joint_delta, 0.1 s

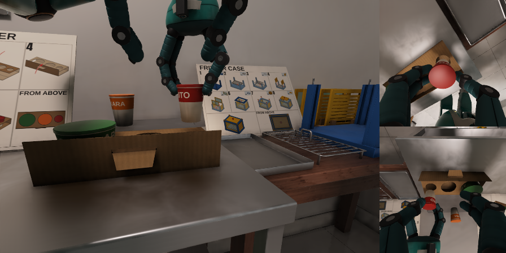R joints 125 19 -57 115 74 -93 -20, 329 183 178, 30 40 -87, -79 62 1, 66, tips 0 -42 146, 12 41 147, -12 41 147. L joints 102 80 -50 121 -76 103 -13, 434 230 133, 0 1 -100, 16 -99 -1, 40, tips 0 30 145, 12 -27 147, -12 -28 146. Torso joints 362. Base. Head 34 13. Camera 169 53 135, 80 55 -23, 57 -82 0

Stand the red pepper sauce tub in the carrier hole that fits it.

R501500501500500500500499t500500500i500500500m500500500 L485501497507488487499485t500492498i500506499m500507498 E500500
